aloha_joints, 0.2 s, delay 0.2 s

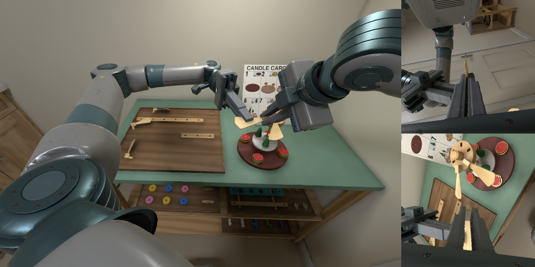R joints 102 12 -77 117 -102 79 -32, 510 145 289, 36 44 -82, -52 -64 -57, 11. L joints 85 60 -87 98 -10 80 -2, 478 187 285, -48 -87 -12, 8 9 -99, 2. Torso joints 656. Base. Head 40 43. Camera 119 55 567, 56 47 -68, 64 -77 0
[1.476, 1.044, -1.521, 1.714, -0.174, 1.401, -0.031, 0.01, 1.780, 0.206, -1.346, 2.050, -1.780, 1.380, -0.558, 0.09, 0.656, 0.000, 0.000, 0.000, 0.698, 0.749]

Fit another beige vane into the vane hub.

[1.476, 1.044, -1.519, 1.698, -0.173, 1.417, -0.032, 0.19, 1.780, 0.218, -1.343, 2.066, -1.778, 1.382, -0.551, 0.00, 0.656, 0.000, 0.000, 0.000, 0.698, 0.749]
